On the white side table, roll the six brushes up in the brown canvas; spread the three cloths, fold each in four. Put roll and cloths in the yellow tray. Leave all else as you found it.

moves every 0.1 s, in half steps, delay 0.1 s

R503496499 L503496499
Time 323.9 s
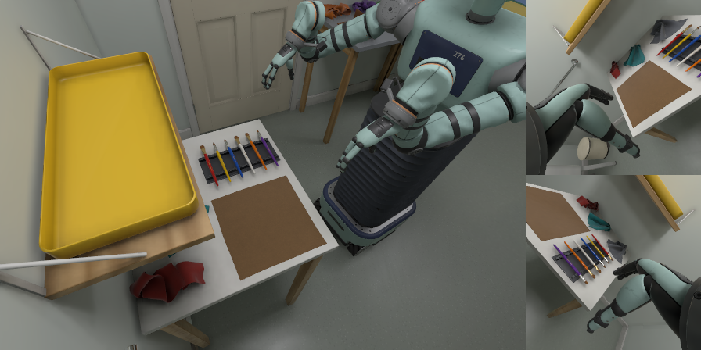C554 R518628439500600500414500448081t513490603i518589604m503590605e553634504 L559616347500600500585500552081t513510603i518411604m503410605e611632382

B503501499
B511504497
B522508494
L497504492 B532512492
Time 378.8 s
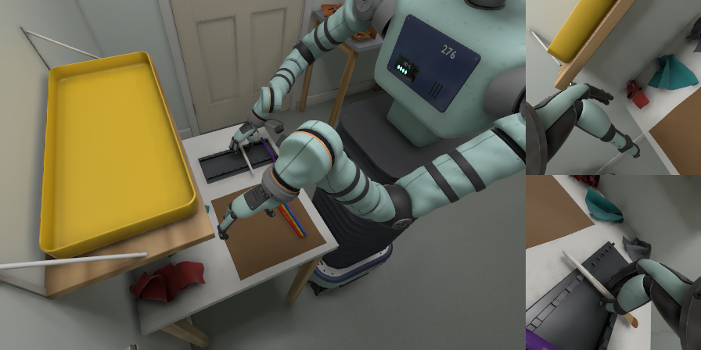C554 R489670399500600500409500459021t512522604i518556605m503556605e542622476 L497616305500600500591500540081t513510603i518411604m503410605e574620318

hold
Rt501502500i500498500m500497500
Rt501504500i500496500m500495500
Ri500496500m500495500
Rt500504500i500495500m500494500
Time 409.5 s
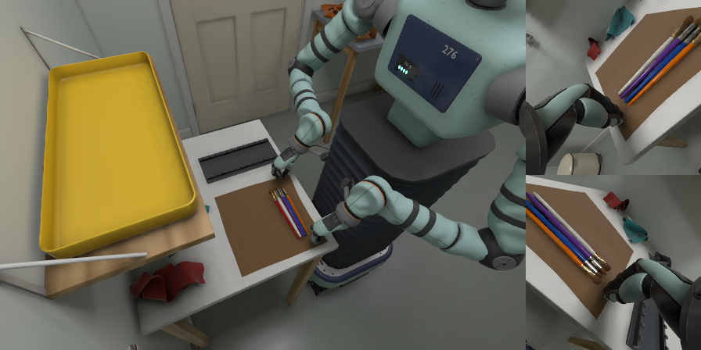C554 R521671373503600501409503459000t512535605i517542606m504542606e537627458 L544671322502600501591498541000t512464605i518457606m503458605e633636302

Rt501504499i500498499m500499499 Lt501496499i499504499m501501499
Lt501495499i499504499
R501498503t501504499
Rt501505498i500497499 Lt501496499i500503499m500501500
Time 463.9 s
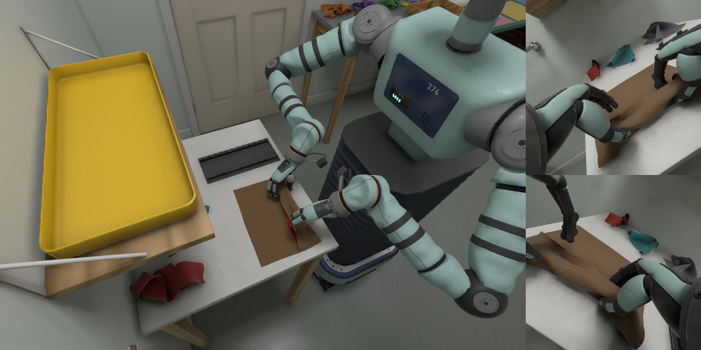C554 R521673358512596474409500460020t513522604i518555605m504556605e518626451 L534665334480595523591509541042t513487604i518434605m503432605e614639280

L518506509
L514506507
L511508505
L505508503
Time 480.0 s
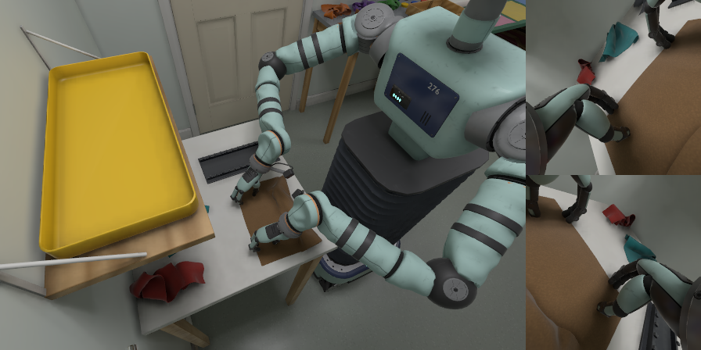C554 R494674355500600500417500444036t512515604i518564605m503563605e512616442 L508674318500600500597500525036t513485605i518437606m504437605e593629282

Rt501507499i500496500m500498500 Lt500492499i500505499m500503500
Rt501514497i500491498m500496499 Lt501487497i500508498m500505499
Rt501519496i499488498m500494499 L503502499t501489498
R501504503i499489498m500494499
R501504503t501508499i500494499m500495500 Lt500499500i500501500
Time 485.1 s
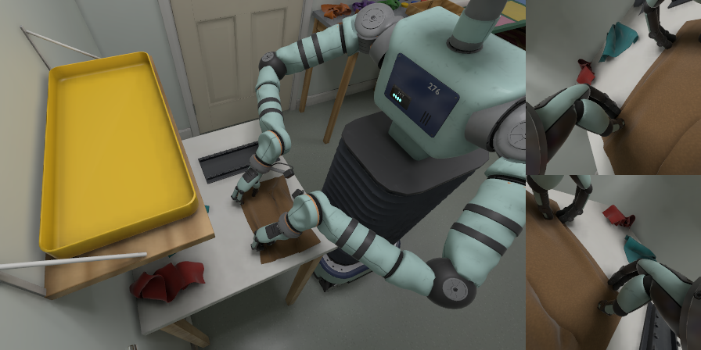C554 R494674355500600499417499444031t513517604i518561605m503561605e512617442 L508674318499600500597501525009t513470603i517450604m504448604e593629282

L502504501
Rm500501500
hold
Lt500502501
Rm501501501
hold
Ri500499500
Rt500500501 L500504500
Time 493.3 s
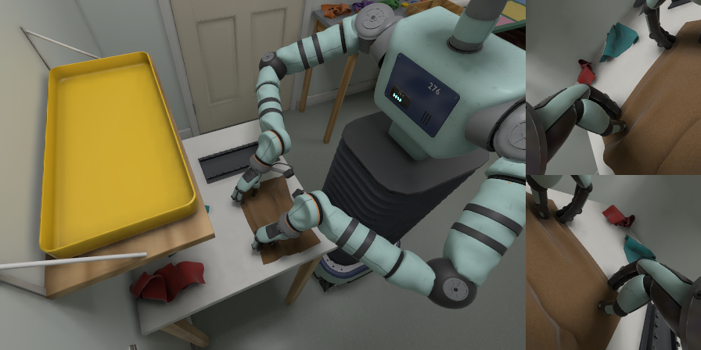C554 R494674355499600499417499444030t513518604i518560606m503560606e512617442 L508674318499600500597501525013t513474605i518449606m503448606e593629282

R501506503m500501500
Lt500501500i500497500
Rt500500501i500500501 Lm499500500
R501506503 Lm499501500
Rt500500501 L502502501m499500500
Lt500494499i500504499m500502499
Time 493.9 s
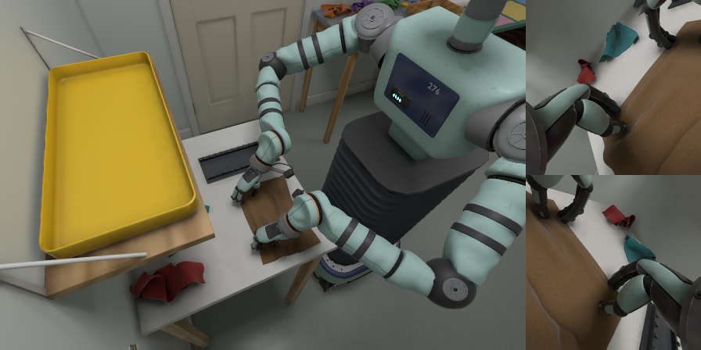C554 R494674355499600499417499444030t513518604i518561605m503561605e512617442 L508674318499600500597501525015t513474605i518446605m503447605e593629282

L502504501t501489497i499507498m500503499
Lt501486495i499509497m500504498
Lt501491497m500503499
L500502500t500498499i500502500m500501500
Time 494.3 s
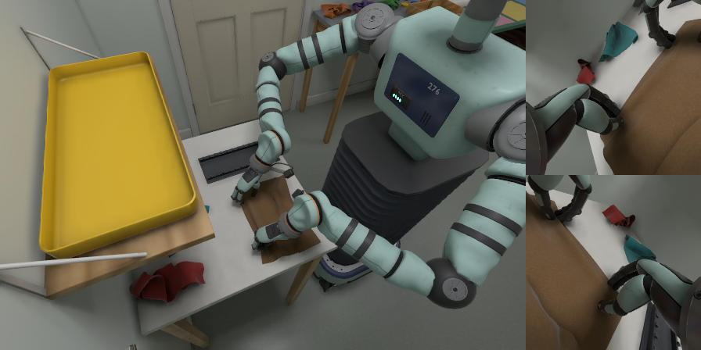C554 R494674355500600499417499444030t513518605i518560606m503561605e512617442 L508674318500600500597500525000t513464602i517453603m503451604e593629282

Li500501500
L502502501t500501501i500500501m500499501
R501506503 L502504501t500502501i500499501
Lt500503501i500498501
hold
Lt500503501
R501508503i500500499 Li500497501
Rt500499500 L503502499
Lt500503501m500499501
R499506502 L500504500m500499501
Ri500500501
Rm500500501
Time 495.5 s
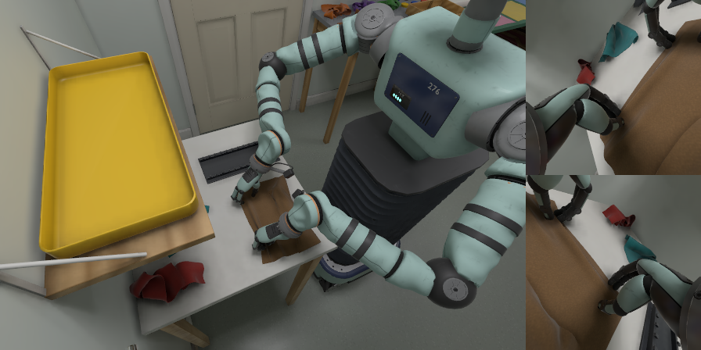C554 R494674355500600500417500444030t513518604i518560605m504561605e512617442 L508674318499600500597501525004t513468603i517452604m503451604e593629282

hold
R501508503
hold
Ri500501500 L502502501
hold
L500504500
Lt500502501
Rm499501501
Rt501499500i500501500
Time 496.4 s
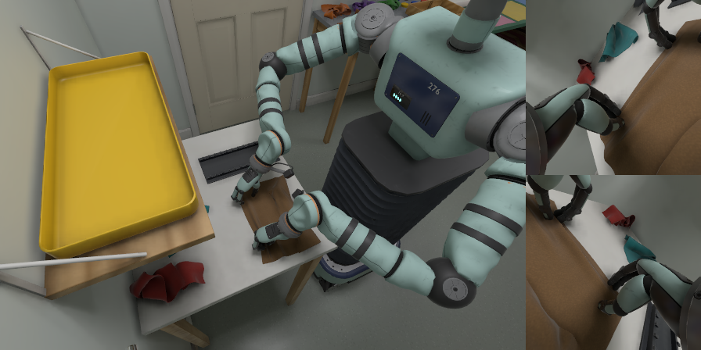C554 R494674355499600499417499444030t513518604i518560605m503560605e512617442 L508674318499600500597501525005t513469604i517452605m503451605e593629282

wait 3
Ri500502500m500501501 L502502501
hold
L500504500
Rt501500501
hold
Rm500502501 Lt500502501
Ri500499500 Lt500503501
Li501498501
R501506503 Lt499504501
Rm500501500
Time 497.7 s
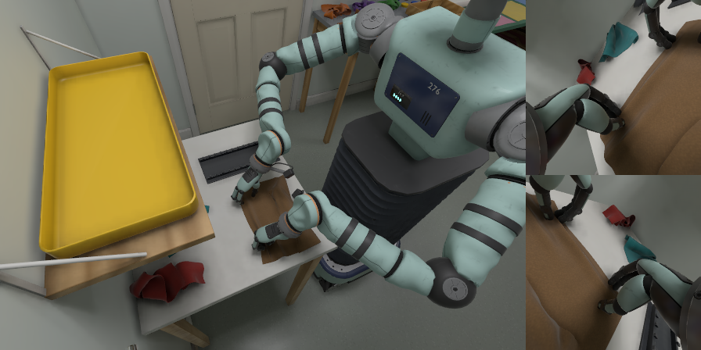C554 R494674355500600500417500444030t513519605i518561605m503561606e512617442 L508674318499600500597500525006t513469604i518451605m503450605e593629282

L502502501t499504501m500499501
R501508503 Lt499505501i500498501
L503504499
R501506503
Rt501498499 Li500498500m500499500
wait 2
R501506503 L502502501
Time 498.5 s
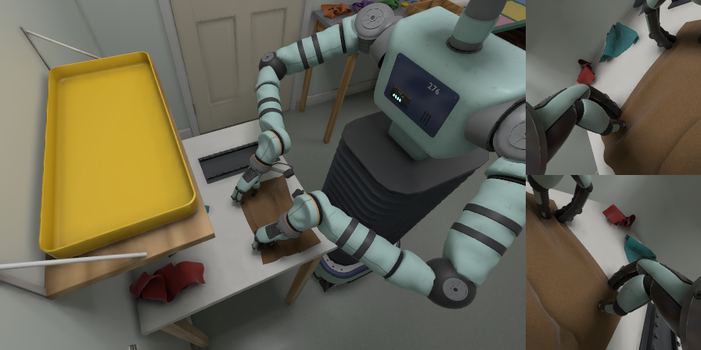C554 R494674355500600500417500444030t513518604i518561605m503561605e512617442 L508674318499600500597501525009t513472605i518450605m503450605e593629282

hold
R501508503t500499501 L502504501
hold
R501506503
Rt500499501
Rm501501501
Ri500500501
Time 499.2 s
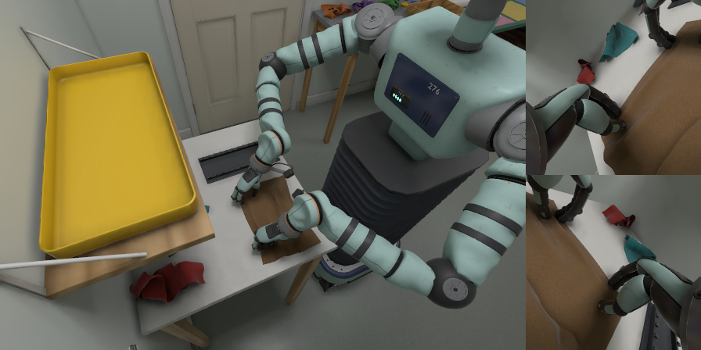C554 R494674355500600500417500444030t513518605i518561605m503561605e512617442 L508674318499600500597500525010t512472605i518449605m503449605e593629282

Li500500501
Rt499499500 Lt500503500
hold
Rm499501501
R501506503 Lt500499500
Rt499500500i501501500 Lt500498500i500500499
Ri501501499
Rm500501500 Lt500498500
hold
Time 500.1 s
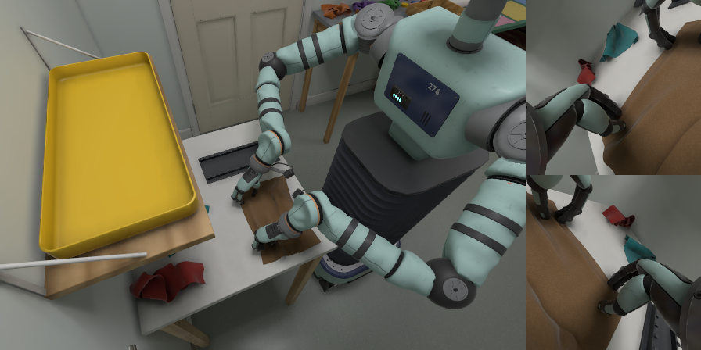C554 R494674355499600499417499444030t513518605i518561605m503561606e512617442 L508674318499600500597501525010t512473604i518450605m503449605e593629282

Lm500501500
R500508504i499500500
Lt501499500
hold
R499506502 Lt501499500
hold
Lt501498500m500499500
R500508504
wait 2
R498506504
Rm499500500
hold
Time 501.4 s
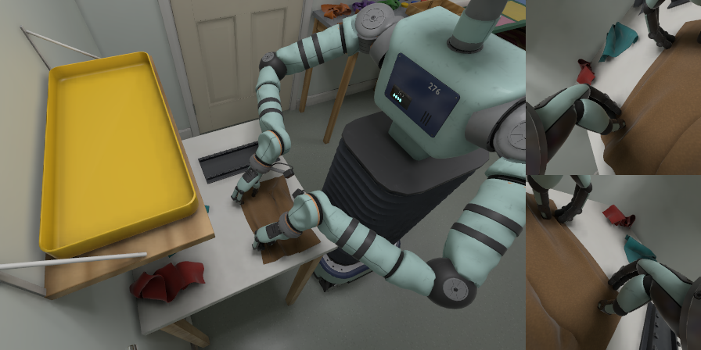C554 R494674355500600500417500444030t513518605i517561605m503561605e512617442 L508674318500600500597500525009t513471605i518450605m503450605e593629282

R501508503t499500499
Rm500500501 Lt500500499
R500506504
hold
L500502500
R501506503t500500501i501500501 Lt500499500
R501508503 Lt501492498i500504499m500502499
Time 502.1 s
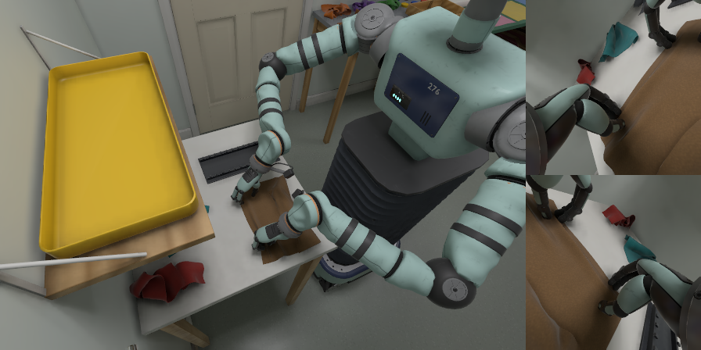C554 R494674355499600499417499444030t512518604i517561605m503560605e512617442 L508674318499600500597500525008t513471604i518451605m503450605e593629282

L502504501t501486495i499508497m500504498
R501508503m501501501 Lt502483494i499510496m500506498
R501506503 Li499508497
hold
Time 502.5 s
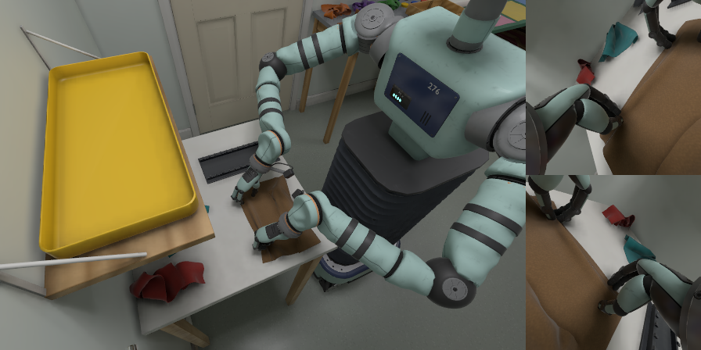C554 R494674355499600499417499444029t512518604i518560606m504560605e512617442 L508674318499600500597501525000t513464602i517453604m503455603e593629282

R501508503 L501504498i500509497
Lt501490496i500508497
R501506503 Lt501492497i500507498
Rm499502500 Lt500494498i500505499m500500501
Rt500499500 Lt500496499i500504499m500499501
Ri499501499 Lt500497499i500503499
L502504501t500499500i500502500m500499501
Lt500501500i500501500m500499501
R501506503 Lt500501501i500500501m500498501
Lt500501501
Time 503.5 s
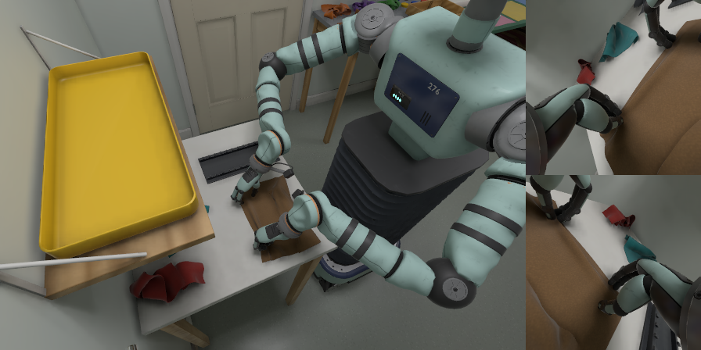C554 R494674355500600500417500444030t512518604i517561605m503561605e512617442 L508674318499600500597501525000t513466603i518454605m503454604e593629282

Ri500500501 L502504501t500502501
Rm500500501 Lt500501500
L502504501
hold
Ri501500500 Li500499500
Rt501499501
hold
Lt500501501
R501508503t501499500
hold
R501506503
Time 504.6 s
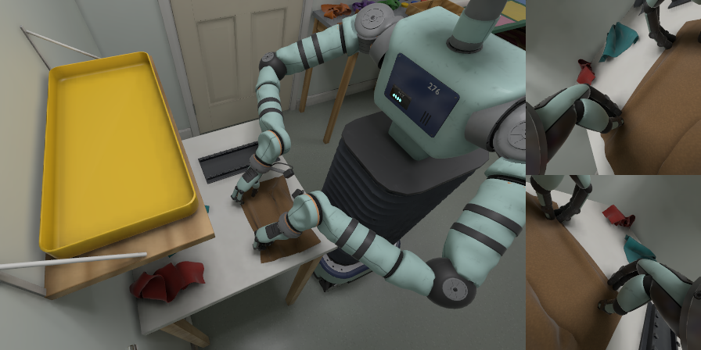C554 R494674355500600500417500444030t513518605i518561605m503561605e512617442 L508674318499600500597501525000t513466604i518454605m503453605e593629282

hold
Ri499500500
hold
R501508503
hold
R501506503
Rm501500500
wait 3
R501508503t501499500
Ri501500500 L502502501
R501506503m499500501
L500504500
hold
Ri500501500m499501500
hold
R501508503
hold
Rm500501501
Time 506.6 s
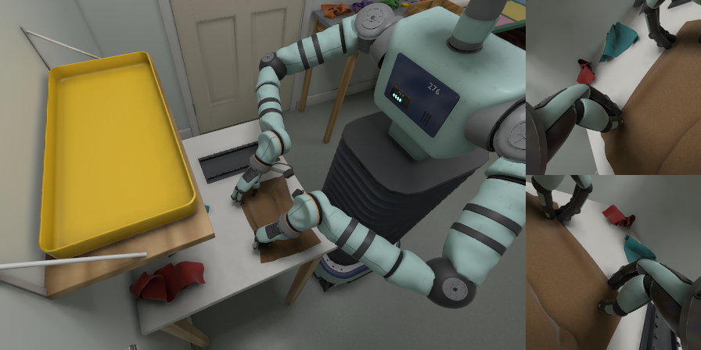C554 R494674355500600499417499444030t513518604i518561605m503560605e513617442 L508674318499600500597500525000t513466604i518454605m503453605e593629282

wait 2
R501506503t501500500
hold
Ri499501500
R501508503 Lt500502500
Rm500502500 L503502499
Rm500502501 Li500499501
R501506503 L500504500t500502501
Rt501500501 Lt500502501
Li500498501
R501508503i501500501m501502501 Li500497501
L502504501t500502501
Ri501499500 Lt500503501
R501506503t500499500 Li501496501
Li501496500
hold
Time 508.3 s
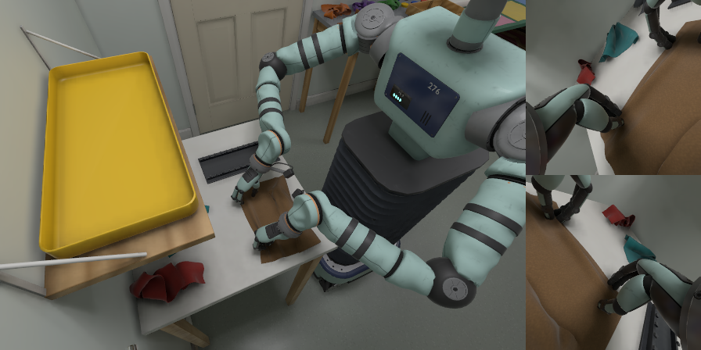C554 R494674355500600500417499444030t513519605i518561605m504561605e513617442 L508674318499600500597501525001t512467604i517454605m503453605e593629282

Rm499501500
Ri499500500 L503502499t501504501
hold
hold
L502504501t500504501i499500501
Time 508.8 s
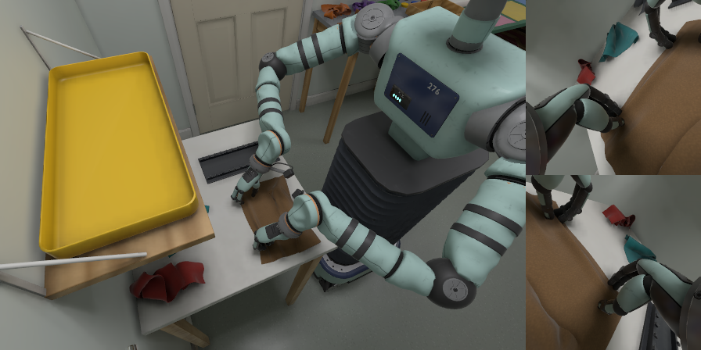C554 R494674355500600500417500444030t513518605i517560605m503561605e513617442 L508674318500600500597500525003t513468605i518451605m503453605e593629282

Li499501501
Rt500498500 Lt500505500
Rm500500501 L502504501t500504500i500501500
hold
Ri501500500 Lt500501500
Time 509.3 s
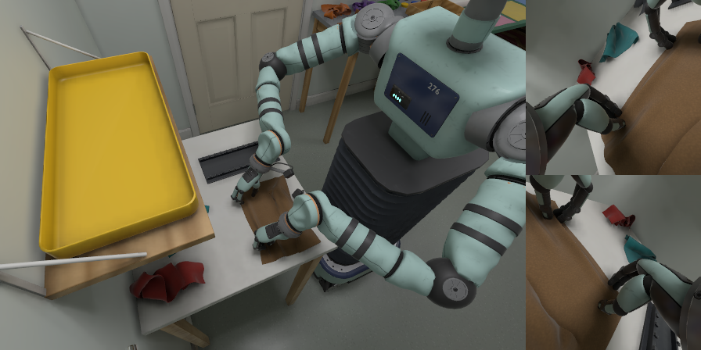C554 R494674355500600499417500444030t513518604i517560605m503561605e513617442 L508674318499600500597501525006t513471605i517452606m503453605e593629282

Lt500499500
Lt500497499i500503499
Lt500492498i500506498m500502500
Lt501488496i499509497m500503499
R501506503 Lt501489496
Lt501491497m500502499
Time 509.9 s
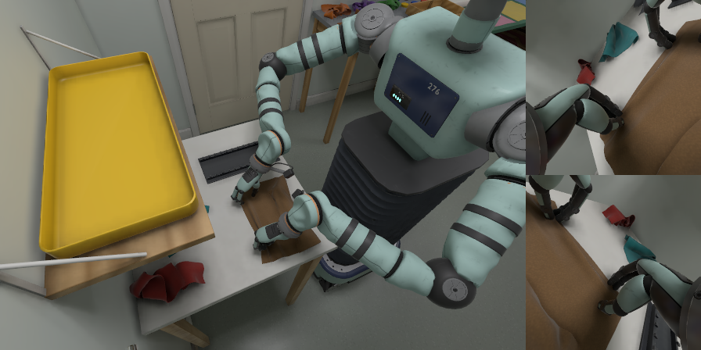C554 R494674355499600499417499444030t513518604i518560605m503561605e513617442 L508674318499600500597501525000t513467603i518456605m503455604e593629282

Rt500499500 L503504499t501493498i500505498
Lt501495499i500504499m501500500
Ri499501500 Lt501497499i500503499m500499500
Lt501498500i500502500m500499501
Lt500499500
Li500501500
L502504501t500499500
hold
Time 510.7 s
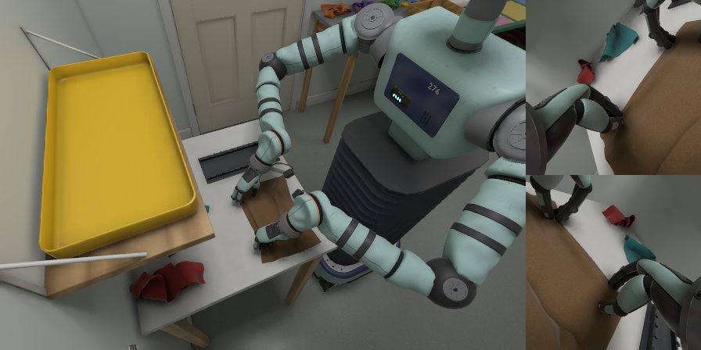C554 R494674355499600499417499444031t513518604i517561605m503561605e513617442 L508674318499600500597501525000t512467604i517457605m504455605e593629282

hold
Rt500500501
Ri501500500 L500502500t501500500
hold
L502504501
R501506503
hold
Rt500499500m501500500
Rt500499499
R501504503
hold
R501504503i499500500
R501506503m499501500 L502502501
Lt500497499i500502499m500501500
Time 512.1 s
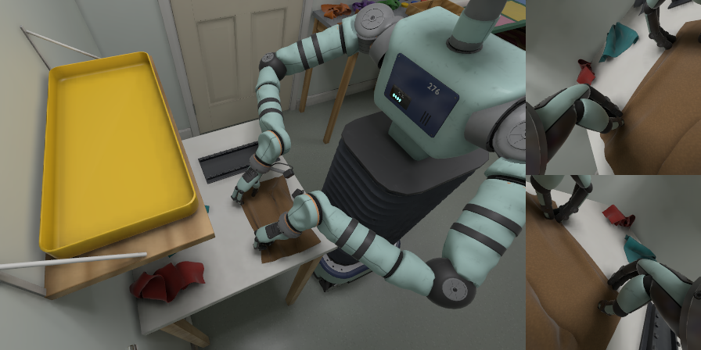C554 R494674355499600499417499444030t513518604i518561605m504560605e513617442 L508674318499600500597500525000t513468604i517457605m504455605e593629282

Lt501490497i500507498m500503499
L502504501t502484493i499511495m500505497
Lt502481492i499513494m500506497
Rt500500501
Rm500501501 Lt503481492
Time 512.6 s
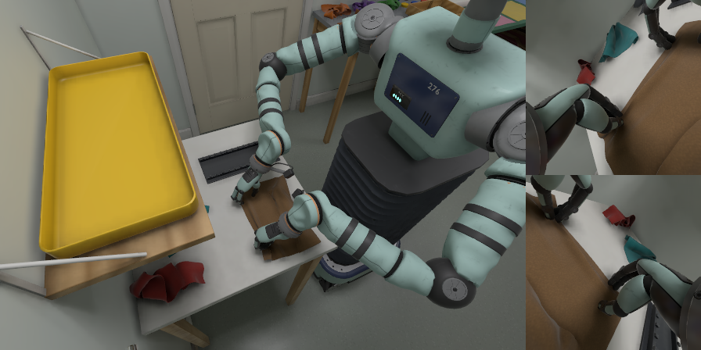C554 R494674355500600499417499444030t512518604i517561605m503561605e513617442 L508674318499600500597501525000t511467604i516457605m503459603e593629282

hold
L502504496
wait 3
Rt501499500 L501506498
Ri501500501
L501504498
hold
hold
R501508503
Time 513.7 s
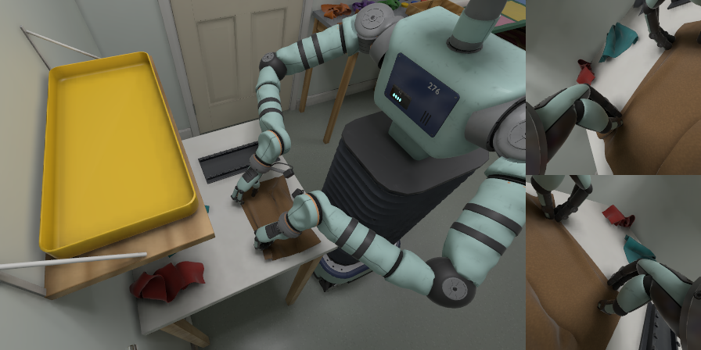C554 R494674355499600499417499444030t513518605i518560606m504561605e513617442 L508674318499600500597501525000t511467604i515457605m503459603e593629282

hold
R501506503
Rt500499500
Ri500501499
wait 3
R501506503
Rm499500500
R501508503
hold
R501506503
hold
Ri500499501m500499501
hold
hold
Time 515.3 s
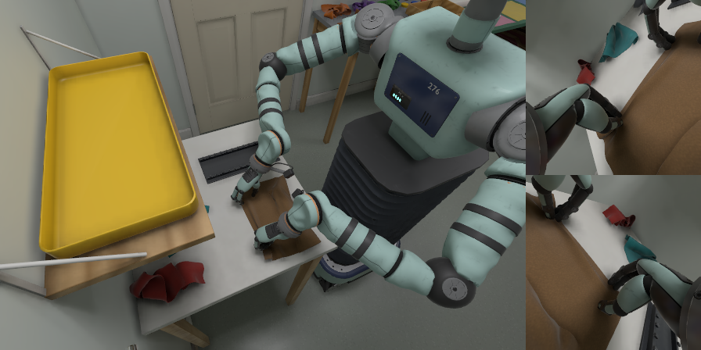C554 R494674355500600499417499444030t513518604i518561605m503561605e513617442 L508674318499600500597501525000t511467604i515457605m503459603e593629282

hold
Ri499500500m501500500
hold
hold
hold
Rt500500501
hold
Ri500500499m499501500
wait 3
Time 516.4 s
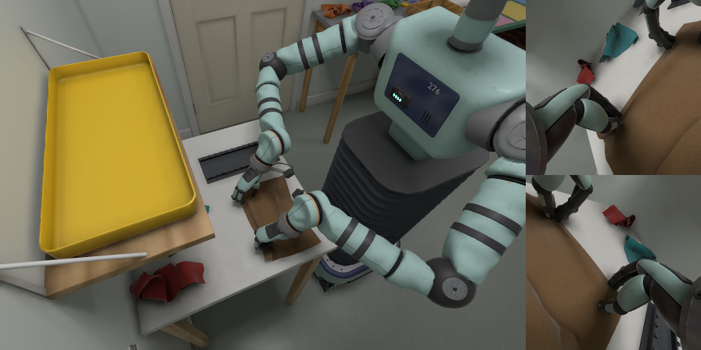C554 R494674355500600500417500444029t513519605i517560605m503561605e513617442 L508674318499600500597501525000t511467604i515457605m503459603e593629282

R499506502t500499499
hold
hold
Ri500500501
R501506503
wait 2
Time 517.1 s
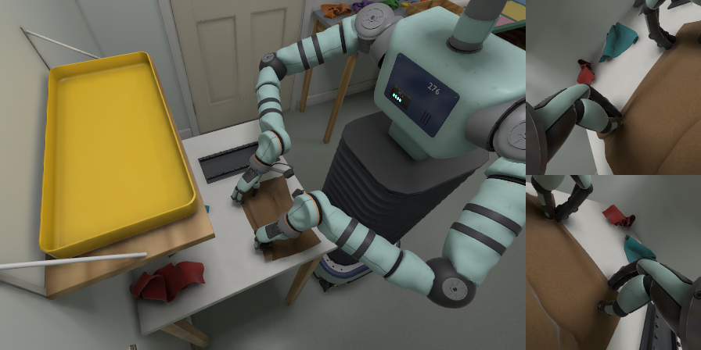C554 R494674355500600499417499444030t513518604i517560605m503560605e513617442 L508674318499600500597501525000t511467604i515457605m503459603e593629282

R501508503
Ri501501500m501501501
Rt500500501
hold
R501506503 L503506499
hold
Ri500501500
hold
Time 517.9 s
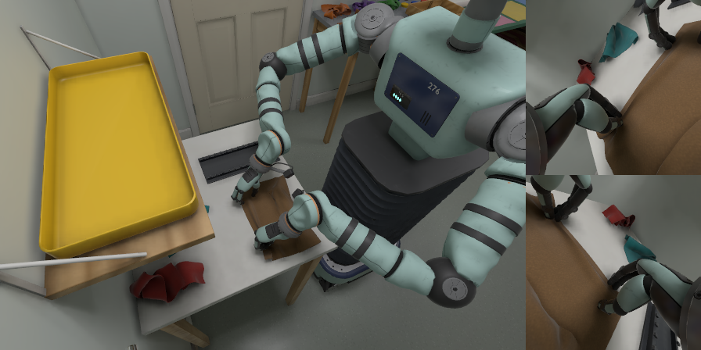C554 R494674355500600500417500444030t513518605i518561605m504561605e513617442 L508674318499600500597501525000t511467604i515457605m503459603e593629282

hold
Rm499501501
hold
hold
R501508503
Rt499500500i499499500
hold
hold
Rm500502500
hold
Rt500499499
hold
Ri501500500
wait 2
Rt500500501
hold
Rm499501501
R499506502i500501501
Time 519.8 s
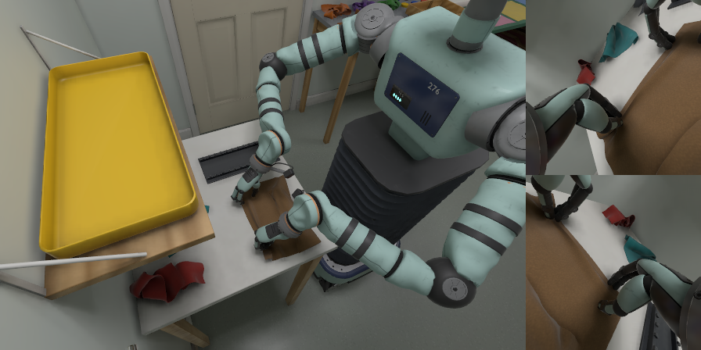C554 R494674355500600499417499444030t513518604i518560605m504561605e513617442 L508674318499600500597501525000t511467604i515457605m503459603e593629282

hold
hold
hold
Ri500502500m500501501
R501506503
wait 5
R501508503m501501500
hold
R501506503
hold
